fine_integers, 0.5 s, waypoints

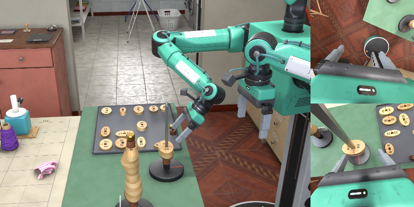R 506 11 980, 64 -10 -76, -15 -99 1, 95. L 430 418 1227, 0 0 -100, 0 -100 0, 110. Base. Camera 906 1200 1714, -23 -87 -44, -97 26 -1
50563,1139,97970,28890,-2142,10611,9497,43047,41785,122677,31389,4,-28,11000,0,0,0

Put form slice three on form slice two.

55911,-9843,97989,28915,-2304,10608,9497,43095,41662,122734,31412,4,-28,11000,-6,1,5
